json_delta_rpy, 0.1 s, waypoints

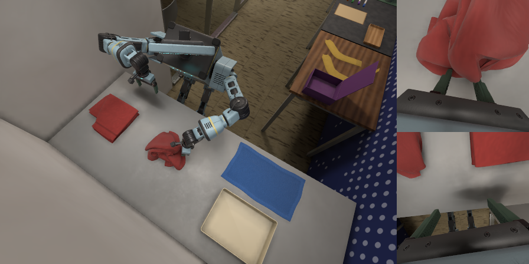R 416 -119 1017, 0 0 -100, 0 -100 0, 110. L 615 229 822, 10 -19 -98, -90 -43 -1, 49. Base. Camera 929 448 1907, -40 -16 -90, -45 89 4

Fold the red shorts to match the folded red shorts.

{"right": {"position": {"x": -0.1, "y": 0.0, "z": -0.5}}, "left": {"position": {"x": 0.0, "y": 0.0, "z": -10.0}, "rotation": {"roll": -0.1, "pitch": -0.2, "yaw": -0.4}}}
